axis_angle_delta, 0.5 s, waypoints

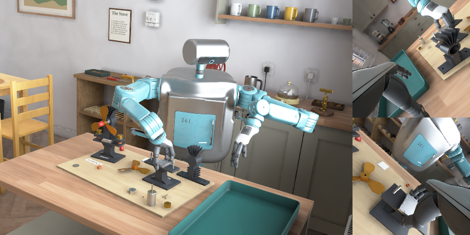R 535 -103 87, 1 1 -100, -87 50 -1, 46, tips 15 15 124, 20 76 125, 4 76 125. L 500 201 130, 0 0 -100, -91 42 0, 96, tips 15 12 123, 21 -106 124, 4 -106 125. Base. Camera 1917 53 707, -95 -8 -29, -10 99 7

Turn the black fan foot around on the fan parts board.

right position: 0.0 0.0 -0.2; rotation: -0.82 0.16 0.56 0.1; gripper: 5.3; thumb: 0.0 -0.4 0.0; index: 0.0 0.3 0.0; middle: 0.0 0.4 0.0
left position: 0.0 0.0 0.0
base: 0.0 0.0 0.0
